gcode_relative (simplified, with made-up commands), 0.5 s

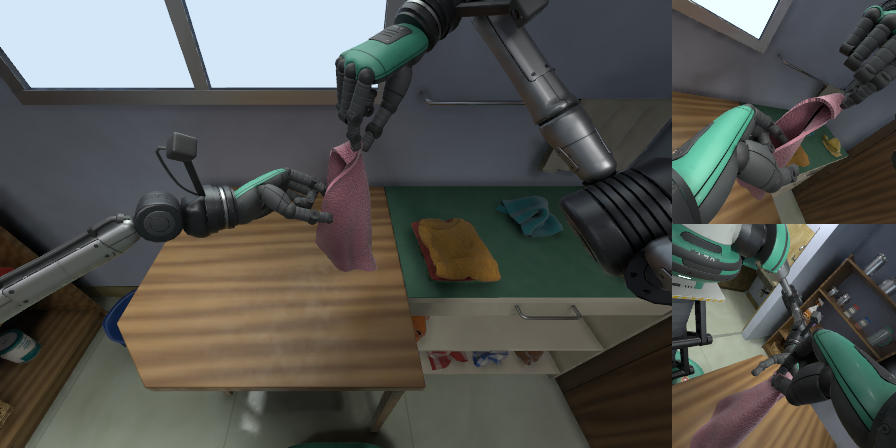R 440 -33 1202, -15 21 -97, -56 79 26, 0, tips 18 40 123, 17 54 124, 7 45 63, -10 43 56, -22 42 51. L 424 14 1102, -16 -94 -31, -99 17 0, 18, tips 15 -24 124, 15 -70 125, 6 -44 74, -10 -40 66, -22 -39 60. Base. Head 0 41. Camera 109 0 1375, 71 0 -70, 0 -100 0

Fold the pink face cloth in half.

T2 G91 G1 X0.4 Y7.1 Z-38.6 A2.1 B-0.4 C-5.9 S18.3
